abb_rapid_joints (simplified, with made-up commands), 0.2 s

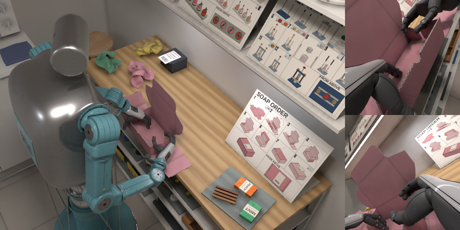R joints -15 7 -3 94 117 -40 -34, 376 -97 874, 22 97 -9, 97 -21 12, 42, tips 18 20 124, 21 77 125, 6 77 125. L joints 16 25 -55 118 5 -76 35, 341 58 821, -6 3 -100, -90 43 7, 96, tips 16 13 122, 21 -106 124, 4 -107 125. Torso joints 362. Base. Camera -255 -1020 2170, 42 56 -72, 81 -58 2
T_ROB_R: MoveAbsJ [-15.0,7.4,-2.7,93.8,116.8,-40.3,-34.4], v10, fine, tool0;
T_ROB_R: g_MoveTo 41.8;
T_ROB_R: Set_thumb [18.2,19.8,123.9];
T_ROB_R: Set_index [21.3,76.6,125.3];
T_ROB_R: Set_middle [6.2,76.7,125.0];
T_ROB_L: MoveAbsJ [16.1,25.0,-54.8,118.2,4.9,-75.6,35.2], v10, fine, tool0;
T_ROB_L: g_MoveTo 96.0;
T_ROB_L: Set_thumb [15.7,13.1,122.2];
T_ROB_L: Set_index [20.9,-106.0,124.1];
T_ROB_L: Set_middle [4.1,-107.3,125.2];
Set_torso [361.6];
Set_base [0.0,0.0,0.0];

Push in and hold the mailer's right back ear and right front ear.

T_ROB_R: MoveAbsJ [-14.7,7.2,-2.5,92.6,117.1,-40.7,-34.6], v30, fine, tool0;
T_ROB_R: g_MoveTo 45.7;
T_ROB_R: Set_thumb [15.0,17.1,124.0];
T_ROB_R: Set_index [21.2,76.7,125.2];
T_ROB_R: Set_middle [4.2,76.9,125.4];
T_ROB_L: MoveAbsJ [19.4,25.0,-53.3,121.4,11.5,-82.3,32.6], v150, fine, tool0;
T_ROB_L: g_MoveTo 95.9;
T_ROB_L: Set_thumb [15.2,7.0,123.7];
T_ROB_L: Set_index [20.9,-102.9,125.1];
T_ROB_L: Set_middle [5.3,-105.1,126.1];
Set_base [0.1,-0.1,0.0];
